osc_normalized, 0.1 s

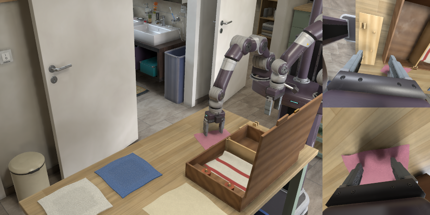R 504 -178 25, 1 0 -100, -91 41 -1, 80. L 333 42 183, 1 0 -100, 100 -1 1, 75. Base. Camera 1704 683 953, -61 -64 -47, -72 69 0

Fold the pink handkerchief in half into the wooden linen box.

[0.002, 0.001, -0.011, 0.000, 0.000, 0.000, -0.70, 0.000, 0.000, 0.000, 0.000, 0.000, 0.000, -0.60, 0.000, 0.000, 0.000]
